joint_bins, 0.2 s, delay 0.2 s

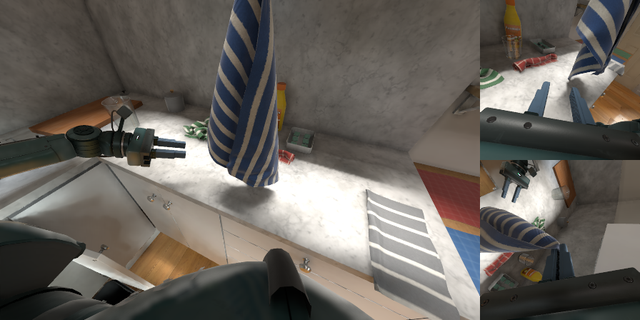R joints 125 22 -67 84 104 -71 -75, 440 54 1443, 47 70 -54, 22 50 84, 2. L joints 51 91 -63 115 160 -37 -85, 431 258 1073, 43 -85 -31, -89 -46 -1, 36. Torso joints 424. Base. Head 12 42. Camera 111 17 1359, 73 15 -67, 21 -98 0

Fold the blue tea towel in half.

121 126 136 120 139 123 105 0 128 128 128 128 128 128 128 83 128 128 128 128 128 128
